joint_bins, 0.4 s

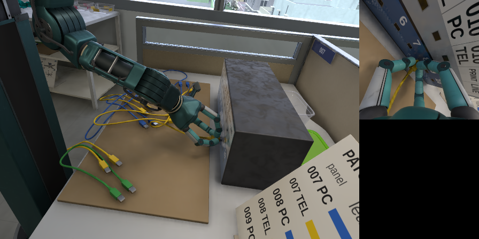R joints 21 -4 83 46 -68 10, 492 -39 57, 82 -4 -57, 25 -88 41, 7, tips 0 -18 150, 2 1 144, -13 8 150. Torso joints 762. Base. Camera 394 -535 442, -2 82 -57, 100 7 7

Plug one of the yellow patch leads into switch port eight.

131 120 134 129 127 124 12 128 128 127 128 128 128 128 128 128 128 128 128 128
